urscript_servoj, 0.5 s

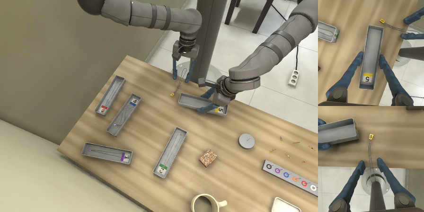R joints 89 49 -122 136 -162 94 96, 393 -235 21, 30 -16 -94, -46 -89 0, 40. L joints 81 -7 -103 51 132 -77 138, 550 -171 39, -16 -32 -93, -90 43 0, 49. Camera 874 -354 772, -43 0 -90, 14 99 -7
servoj([1.5451, 0.8533, -2.1352, 2.3659, -2.8259, 1.6433, 1.6794]) # right
rq_move(173) # right
servoj([1.4183, -0.1205, -1.7907, 0.8870, 2.2955, -1.3475, 2.4123]) # left
rq_move(155) # left

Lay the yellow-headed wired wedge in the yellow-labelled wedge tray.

servoj([1.3904, -0.1550, -1.7974, 0.8595, 2.2690, -1.3190, 2.4225]) # left
rq_move(174) # left
